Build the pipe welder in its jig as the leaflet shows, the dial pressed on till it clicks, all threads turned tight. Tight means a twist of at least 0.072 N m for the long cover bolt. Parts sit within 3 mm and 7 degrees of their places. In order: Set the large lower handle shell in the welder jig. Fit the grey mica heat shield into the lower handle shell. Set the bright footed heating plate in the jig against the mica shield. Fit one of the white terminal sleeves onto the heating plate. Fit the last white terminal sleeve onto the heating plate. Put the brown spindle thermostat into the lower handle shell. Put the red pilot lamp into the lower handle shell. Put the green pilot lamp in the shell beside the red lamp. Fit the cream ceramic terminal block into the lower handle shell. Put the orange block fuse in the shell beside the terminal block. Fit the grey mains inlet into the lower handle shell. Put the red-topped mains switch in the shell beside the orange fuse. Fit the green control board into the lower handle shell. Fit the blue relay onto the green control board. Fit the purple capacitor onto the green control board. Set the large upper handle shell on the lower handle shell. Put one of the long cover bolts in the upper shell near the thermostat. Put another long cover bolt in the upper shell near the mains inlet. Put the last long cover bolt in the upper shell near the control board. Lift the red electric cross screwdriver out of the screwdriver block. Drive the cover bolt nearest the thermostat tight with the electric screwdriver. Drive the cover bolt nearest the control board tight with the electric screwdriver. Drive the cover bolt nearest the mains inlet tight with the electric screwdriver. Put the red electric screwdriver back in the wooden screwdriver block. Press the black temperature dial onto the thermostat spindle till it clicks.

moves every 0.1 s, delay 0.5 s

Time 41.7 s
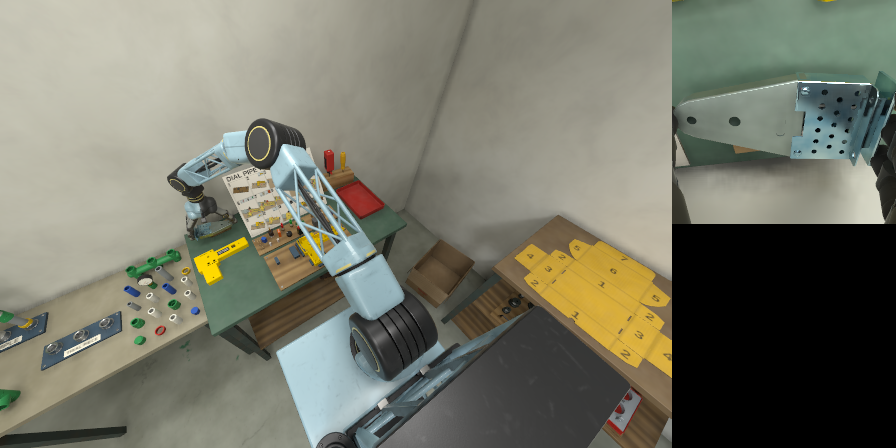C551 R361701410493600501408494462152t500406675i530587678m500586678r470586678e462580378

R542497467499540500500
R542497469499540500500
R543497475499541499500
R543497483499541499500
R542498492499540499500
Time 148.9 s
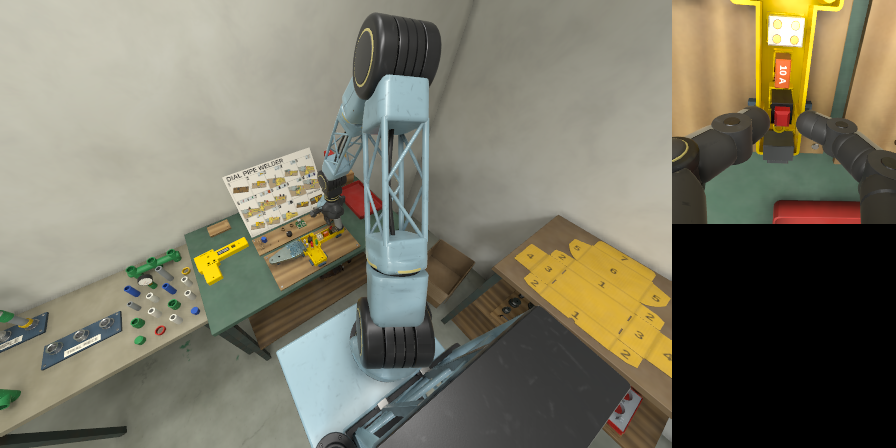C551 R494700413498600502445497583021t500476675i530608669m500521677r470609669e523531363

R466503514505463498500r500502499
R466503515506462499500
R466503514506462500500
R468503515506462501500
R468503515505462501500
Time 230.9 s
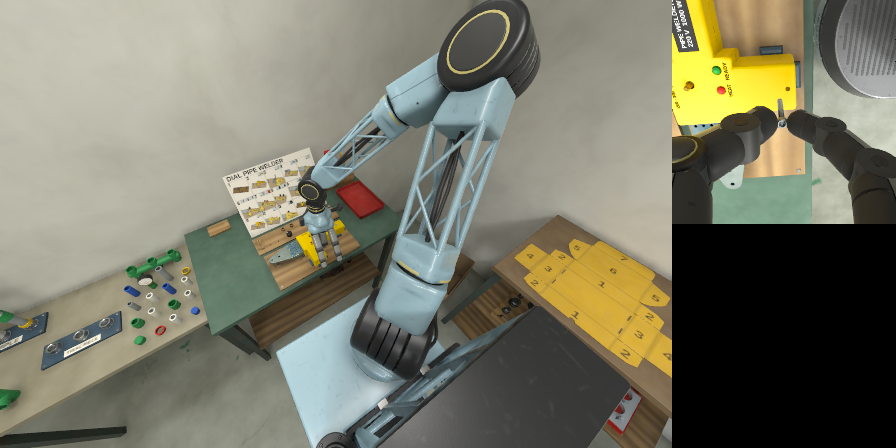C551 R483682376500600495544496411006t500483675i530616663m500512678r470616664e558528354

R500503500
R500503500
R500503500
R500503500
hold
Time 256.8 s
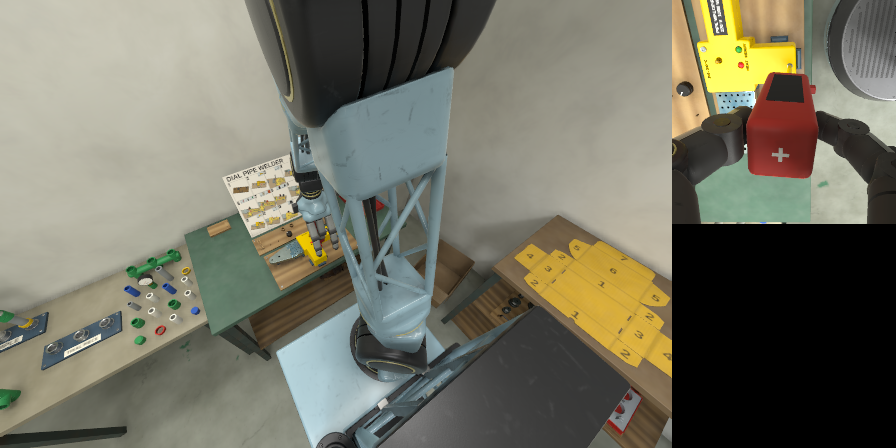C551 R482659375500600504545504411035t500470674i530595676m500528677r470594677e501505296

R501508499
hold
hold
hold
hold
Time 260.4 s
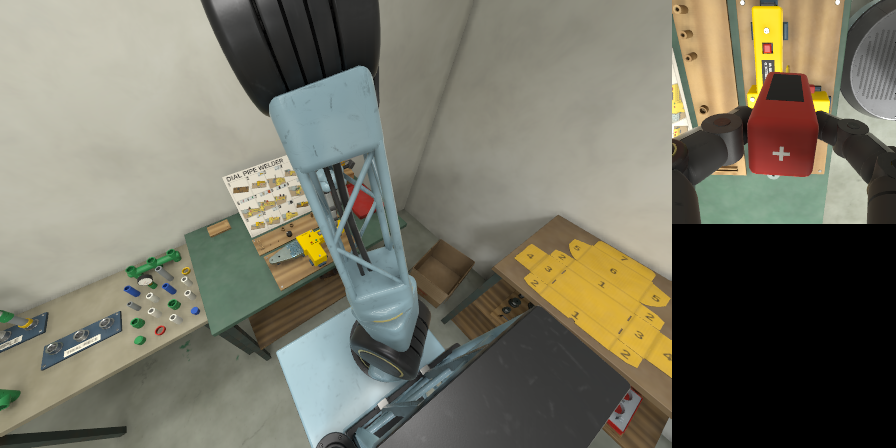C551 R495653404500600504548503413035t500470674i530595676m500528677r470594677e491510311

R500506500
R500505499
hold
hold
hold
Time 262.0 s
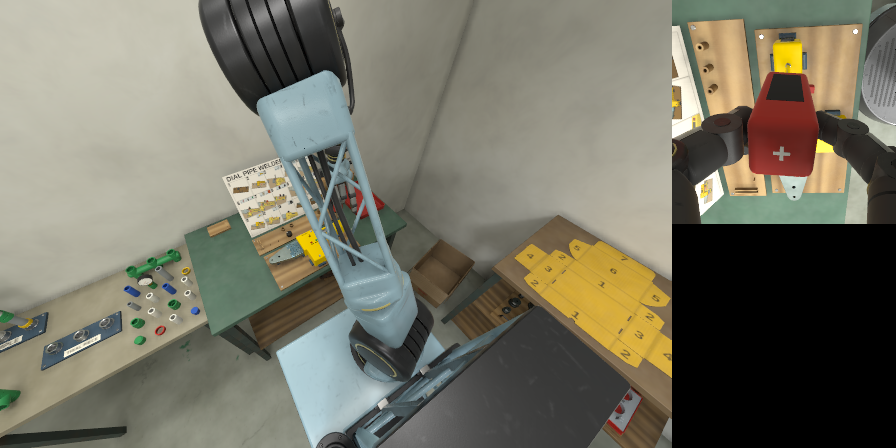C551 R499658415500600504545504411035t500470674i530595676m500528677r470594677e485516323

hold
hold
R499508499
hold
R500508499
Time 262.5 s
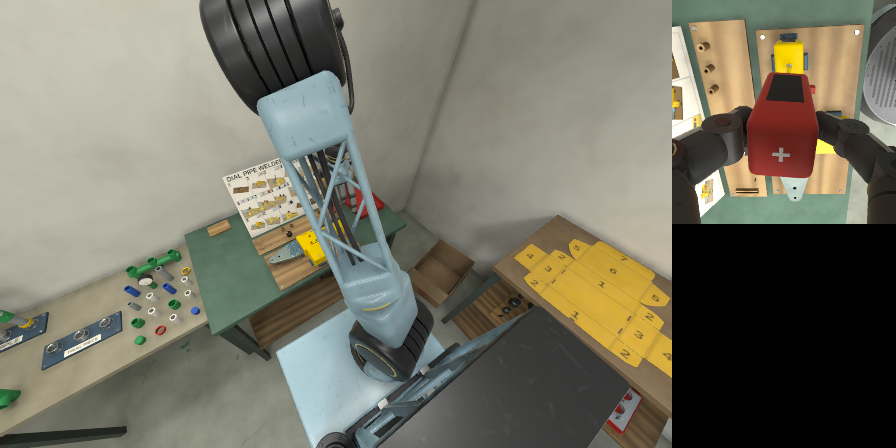C551 R499658416500600505545505411035t500470674i530595676m500528677r470594677e485516324

hold
hold
R500508500
hold
R500508499
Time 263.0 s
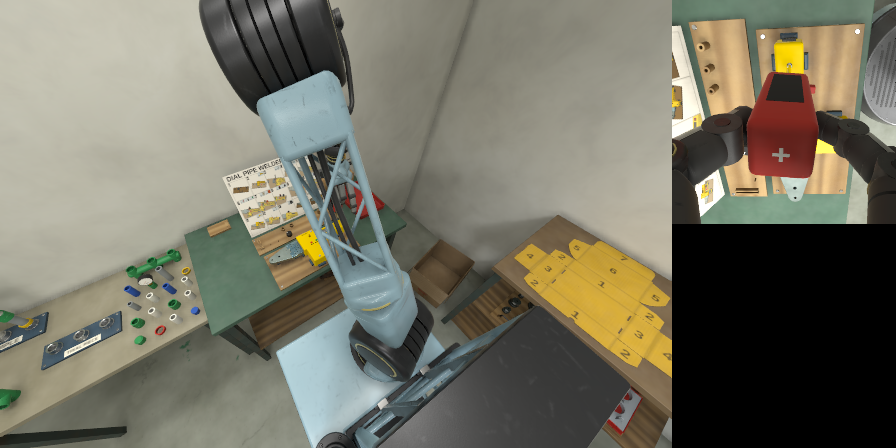C551 R499658416500600505545505411035t500470674i530595676m500528677r470594677e485516324

hold
hold
hold
hold
R500508499
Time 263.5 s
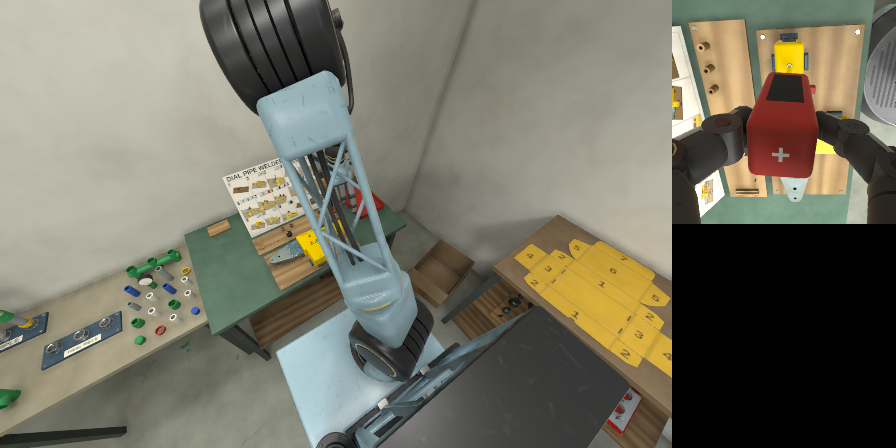C551 R499659416500600505545505411035t500470674i530595676m500528677r470594677e485516324

hold
hold
hold
R500507500
hold
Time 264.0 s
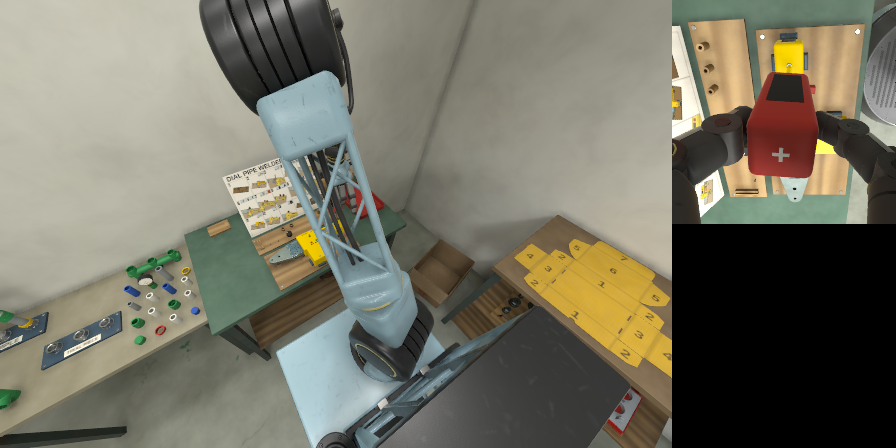C551 R499659416500600505545505411035t500470674i530595676m500528677r470594677e485516324

hold
hold
R501504499
R501501499
R501501499
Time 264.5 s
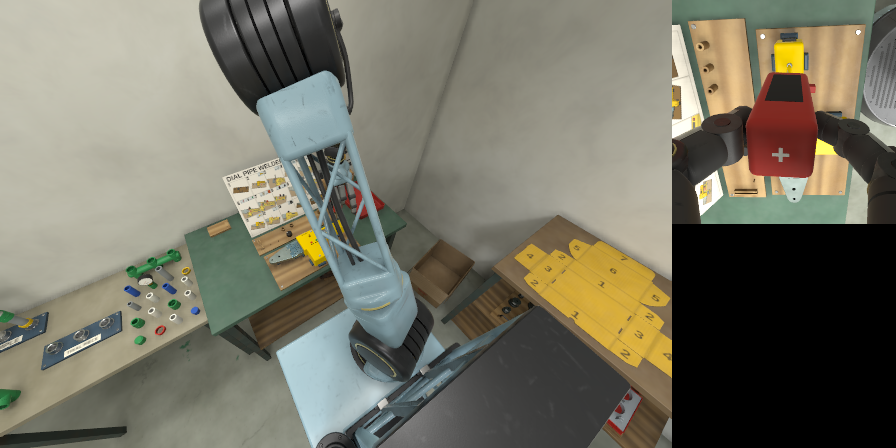C551 R499659416500600505545505411035t500470674i530595676m500528677r470594677e485516325

R500500499500502500500
R500500499500498500500
R501500500500494500500
R501500500500491500500
R501500500500491500500
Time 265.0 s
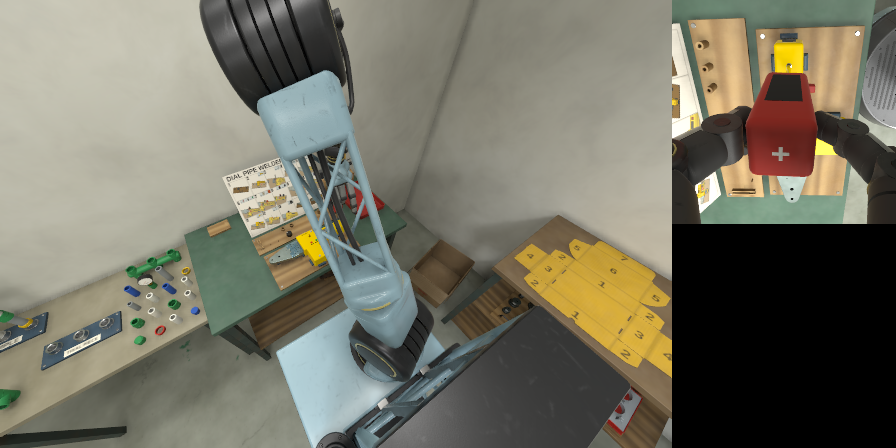C551 R499659415500600505546504412035t500470674i530595676m500528677r470594677e485516324

R500499500500494500500
R500498500
R500496500
R501494500
hold
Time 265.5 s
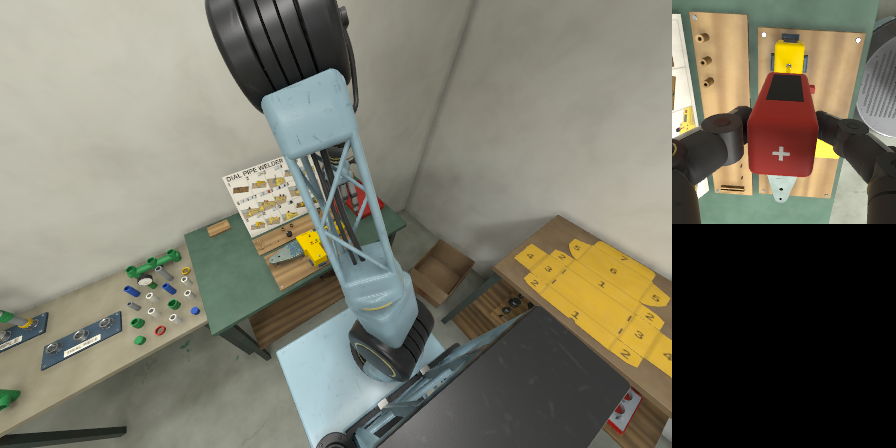C551 R499659415500600505555504417035t500470675i530595676m500528677r470594677e486516324

R500498500
hold
hold
R500494502
R499491506
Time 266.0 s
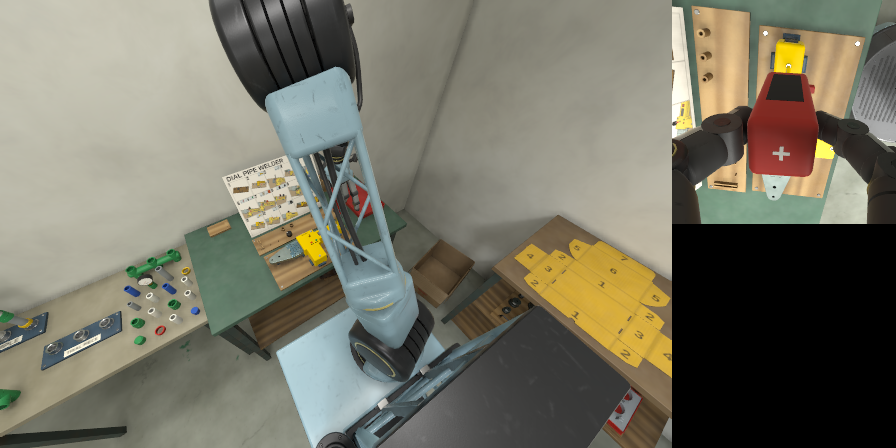C551 R500657415499600505558504419035t500470675i530595676m500528677r470594677e488515324

R498492517500501500500
R497496528500502500500
R495498542500502500500
R495497551500502500500
R495496555500503500500
R494496555501503500500
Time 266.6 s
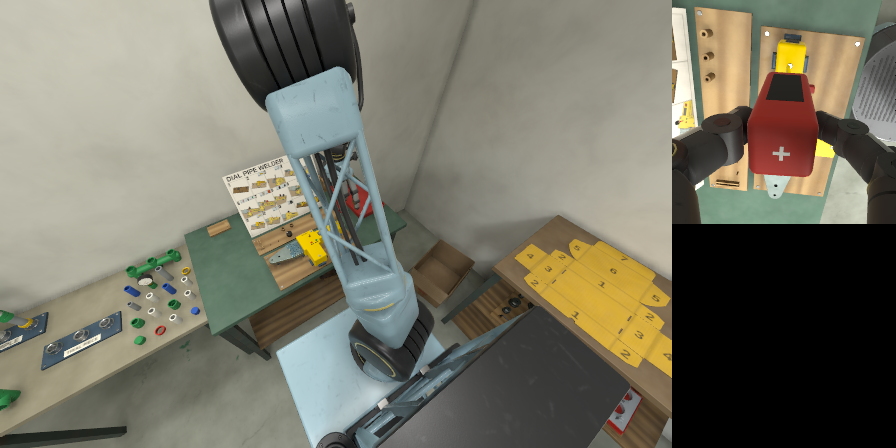C551 R499656416499600505558504419035t500470675i530595676m500528677r470594677e488515323

R494496554501503501500
R494496554501503501500
R495497556501503500500
R494497556501503500500
R494496555501503500500
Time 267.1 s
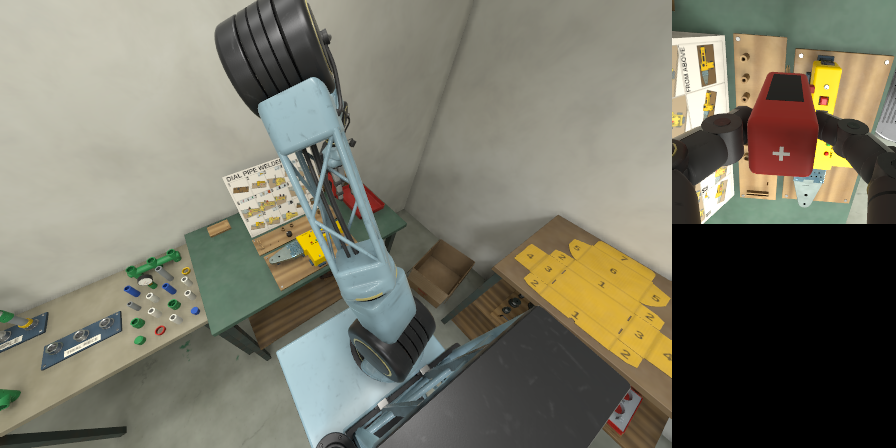C551 R497654438500600504555503416035t500470675i530595676m500528677r470594677e481524338

R494496554501503501500
R494497554501503501500
R494497554
R495497550502502500500
R496497542502502500500
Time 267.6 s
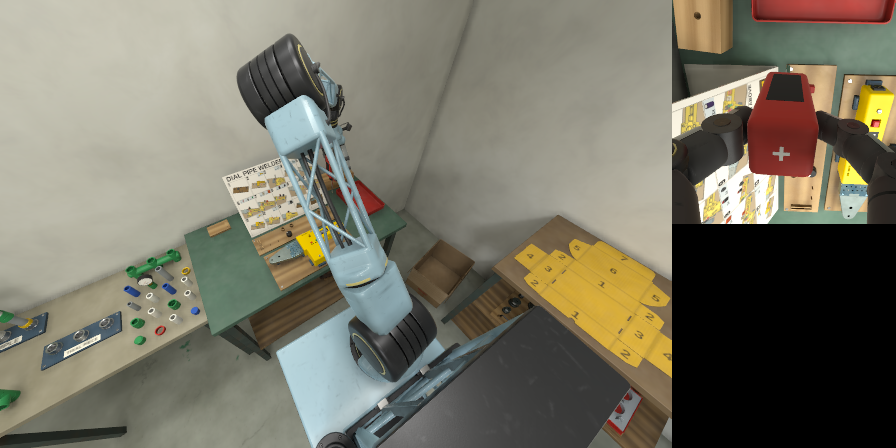C551 R494653466500600504550503414035t500470675i530595676m500528677r470594677e478540358

R497499528501502501500
R498503516501501501500
R500505506
R499506501
R500505500
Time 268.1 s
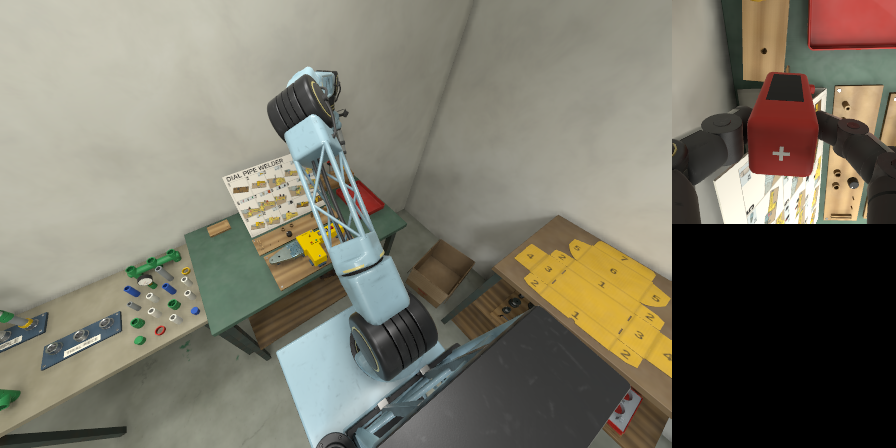C551 R491652494501600504546503411035t500470675i530595676m500528677r470594677e482560378

R500505500
hold
hold
hold
hold
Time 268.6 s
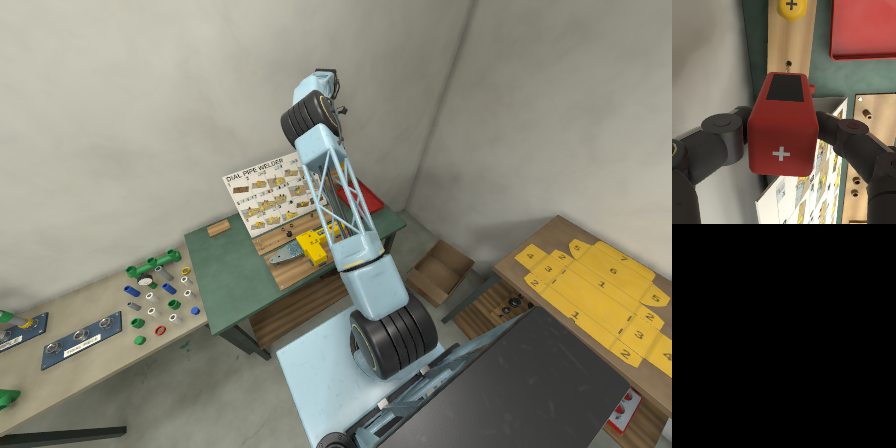C551 R490653502500600505544504410035t500470675i530595676m500528677r470594677e485569385

R500499499
R501500499
R501502499
R501504500
R500505500
R500505499
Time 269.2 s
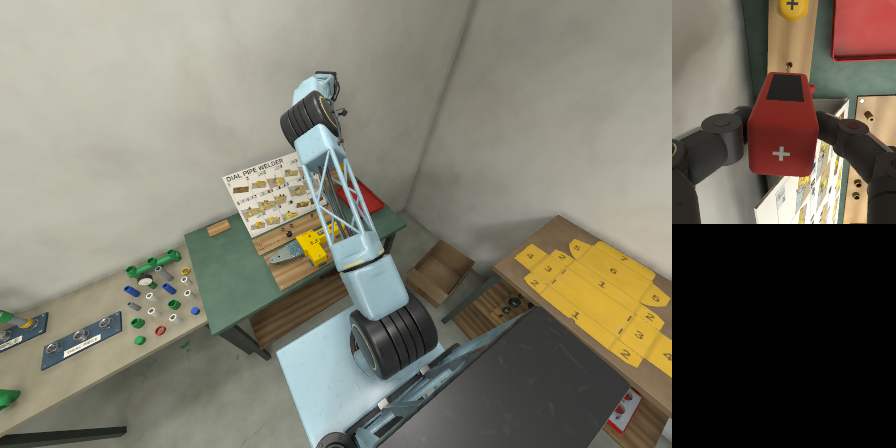C551 R490655502500600505544504411035t500470675i530595676m500528677r470594677e485569385

R500504499
R500504499
R500502500
hold
hold
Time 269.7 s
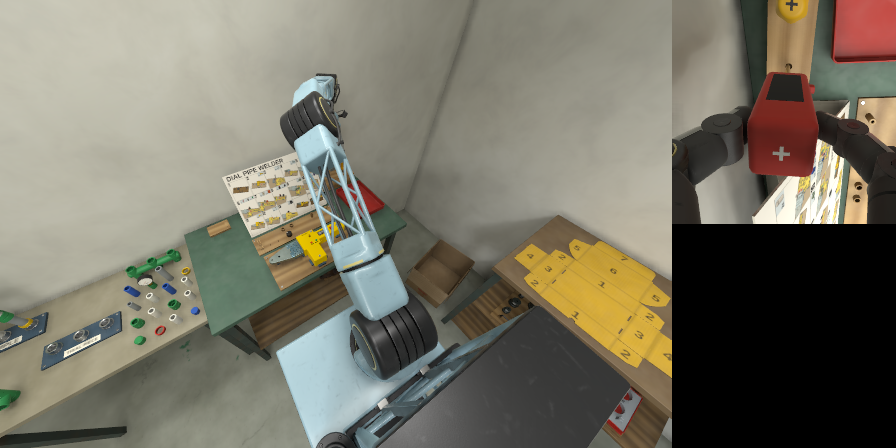C551 R490657502500600505545504411035t500470675i530595676m500528677r470594677e484570385

hold
hold
hold
R500507500
R500515500
R500523500
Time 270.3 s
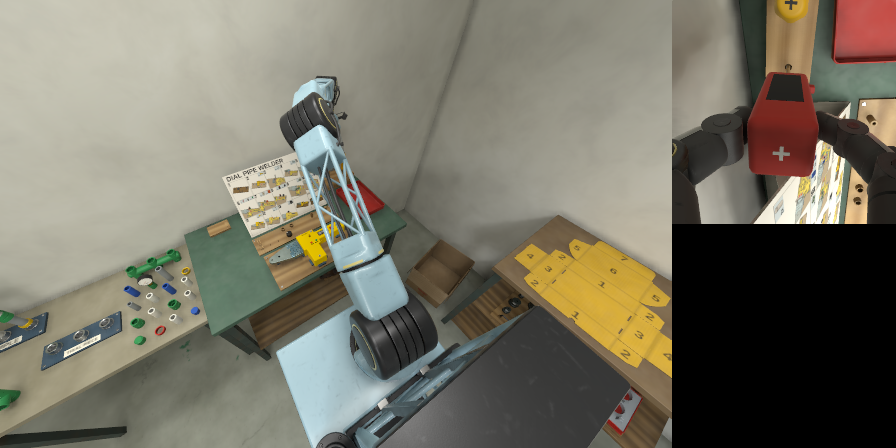C551 R490659502500600505544504411035t500470675i530595676m500528677r470594677e484570385

R500523500
R500520499
R500514500
R500509499
R500507500
hold
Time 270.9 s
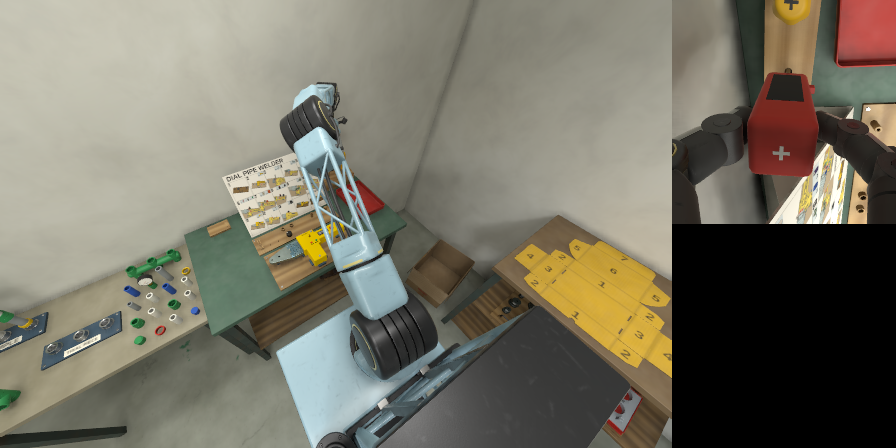C551 R490666502500600505544504411035t500470675i530595676m500528677r470594677e483572386

hold
R500499499
hold
Rt500521493m500468487
R500500500t500507498m500488497
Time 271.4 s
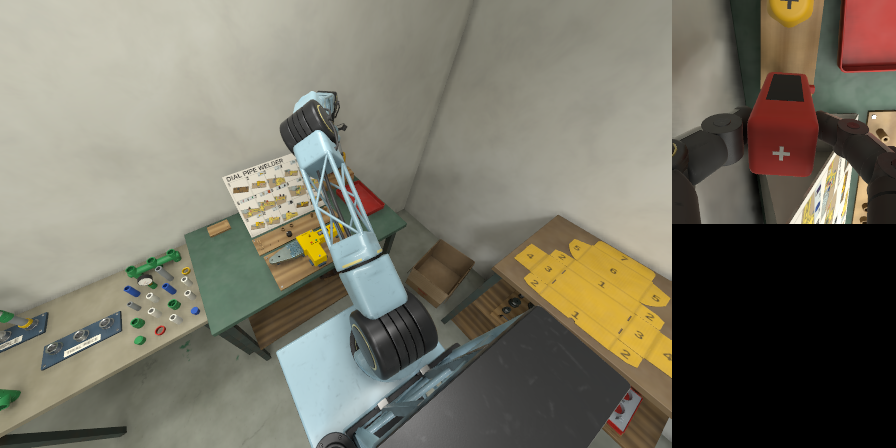C551 R490673502500600505544504411035t500470675i530595676m500528677r470594677e483575387

Rt500499500m500500501
Rm500501500
Rt500499500
Rm500500499
Rt500497500m500502500
Rt500494500i500510495m500505500r500510495
Rt500493500i500517491m500507500r500517491
Rt500496501i500520488m500504501r500520488
Ri500516489m500502500r500516489
Ri500513490r500514489
Ri500509492r500510492
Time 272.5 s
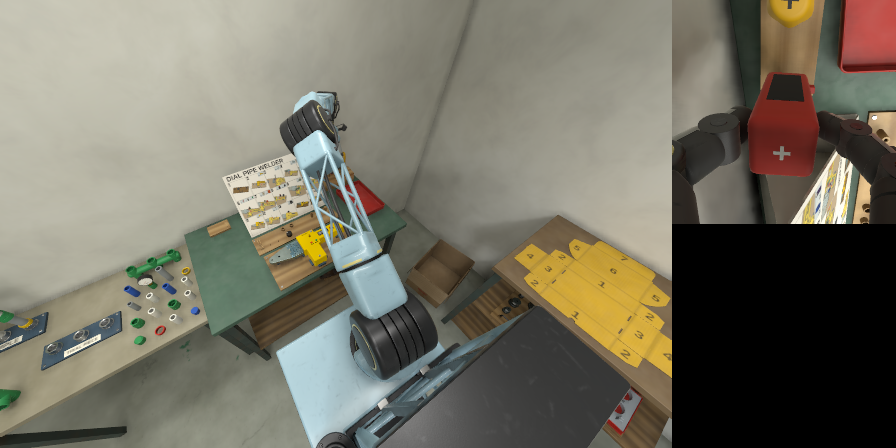C551 R490673502500600505544504411041t500467675i530595676m500531677r470594677e483575387

Ri500506495r500507495
hold
R500498500r500501499
R500488500
R500476499
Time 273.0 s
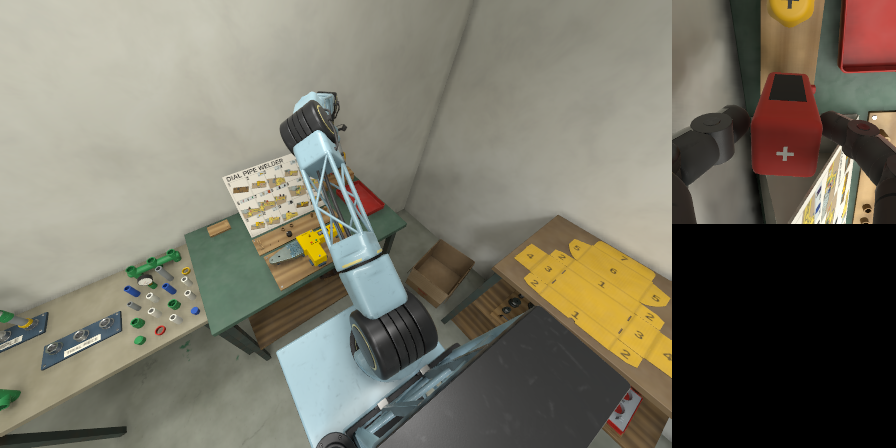C551 R490673502500600505544504411052t500461676i530618662m500537678r470618662e483575387

R500464499
R499459498t500502500m500499500
R497466493500497500500t500505500m500496500
R493478484500492500500
R485492471499486500500t500505500m500496500e485474477
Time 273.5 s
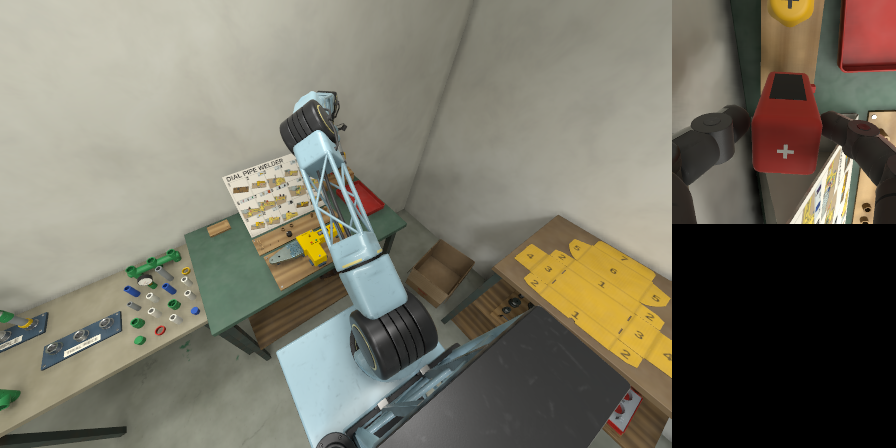C551 R490672502500600505544504411052t500461676i530624657m500537678r470624657e483575387

R479502461499481499500t500501500m500499500
R475508453499478499500t500507498i500497502m500489497r500497503
R475509450499476499500t500501500i500500499m500499500r500501500
R475509449499476499500t500503500i500501499m500496500r500501500
R474509450499476499500t500511497i500497503m500485496r500496503
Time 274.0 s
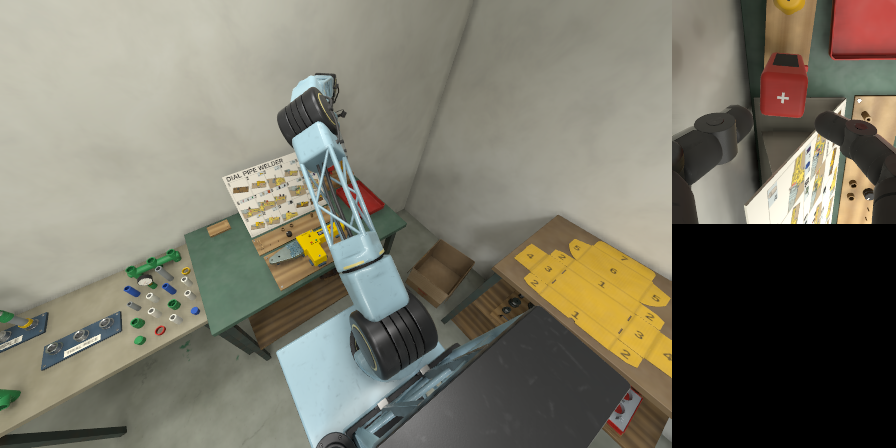C551 R489655499500600505549505413046t500464676i530624657m500534678r470624657e483565382

R473509450498476499500t500499501i500501499m500501501r500500499
R474509450498476499500t500497501m500505502r500502499
R474510449499476499500
R474509449499476499500
R474509449499476499500
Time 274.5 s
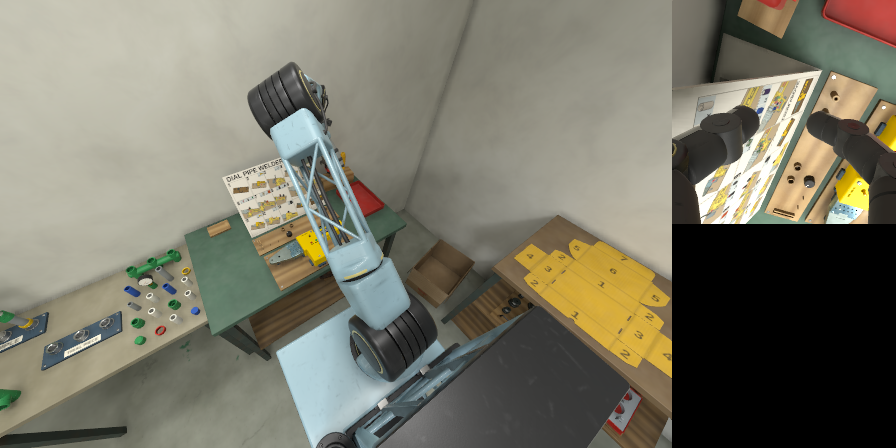C551 R477659476499600504578504438037t500468675i530623657m500529677r470625657e475549365

R474509450499476499500
R474510449499476499500
R474509449498477499500
R476509451499477499500
R477510455499478499500
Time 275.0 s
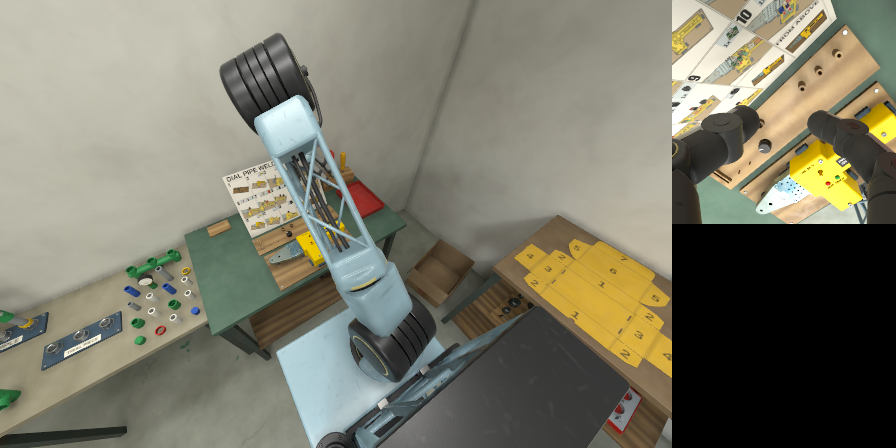C551 R463664450499600503597502477037t500468676i530624657m500529678r470625657e473536349

R482513464499483500500
R487518475499489500500
R494525487499494500500
R498531495
R500535500
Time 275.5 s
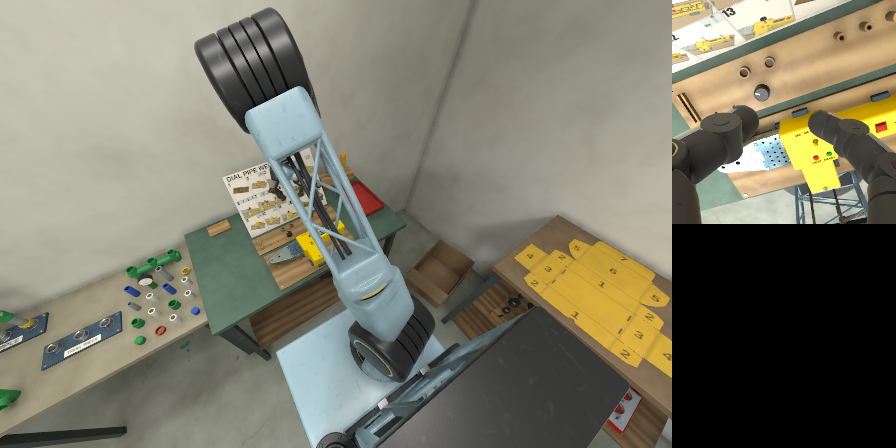C551 R450669424500600501598500520038t500468676i530624657m500530678r470625657e473527336

R500537501500500500500
R500536500
R500535500
R500535500
R500535501
